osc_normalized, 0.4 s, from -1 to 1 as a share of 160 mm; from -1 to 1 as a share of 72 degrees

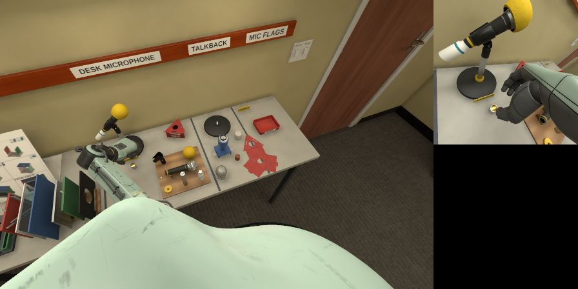R 109 692 114, -6 17 -98, 95 32 0, 43, tips 19 25 148, 31 86 150, 8 87 150, -13 49 80. Base. Head 46 55. Camera 79 53 915, 39 41 -82, 72 -69 0

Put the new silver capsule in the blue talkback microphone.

[-0.033, 0.021, -0.238, 0.003, 0.007, 0.010, 0.25, 0.000, 0.000, 0.000, 0.000, 0.000, 0.000, 0.000, 0.000, 0.000, 0.000, 0.000, 0.000, 0.000, 0.000, 0.000, 0.000, 0.000]
